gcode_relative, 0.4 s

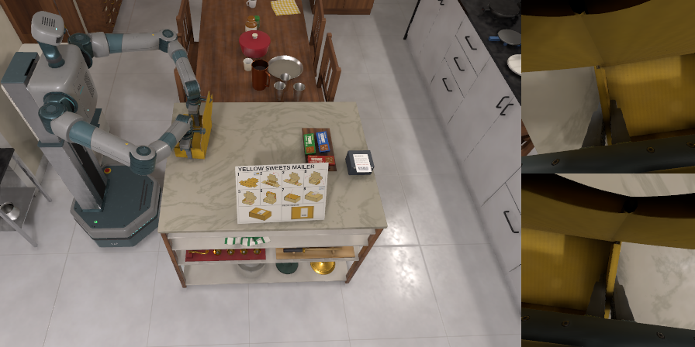R 585 -136 17, 0 0 -100, -12 -99 0, 9. L 613 98 17, 1 0 -100, -13 -99 0, 9. Base. Camera 859 -1394 1637, 5 57 -82, 100 -4 3

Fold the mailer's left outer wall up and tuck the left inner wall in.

T1 G91 G1 X0.5 Y-0.1 Z-0.4 A0.0 B0.0 C0.0 S4.1
T2 G91 G1 X-0.1 Y-0.1 Z2.6 A0.0 B0.1 C0.3 S4.0
